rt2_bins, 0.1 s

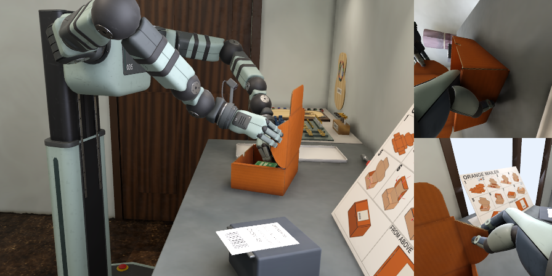R 582 -132 162, 60 60 -53, 74 -67 8, 0, tips 13 32 104, 19 42 105, 4 42 105, -10 42 103. L 534 95 19, 46 -2 -89, 3 100 -1, 3, tips 12 -30 104, 17 -45 104, 5 -46 105, -10 -47 101. Base. Camera 737 -1059 390, -33 91 -25, 94 34 1

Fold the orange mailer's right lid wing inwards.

0 126 131 128 130 127 120 255 128 128 128 128 128 128 128 128 128 128 128 128 128 128 128 128 128 128 255 128 128 128 128 128 128 128 128 128 128 128 128 128 128 128
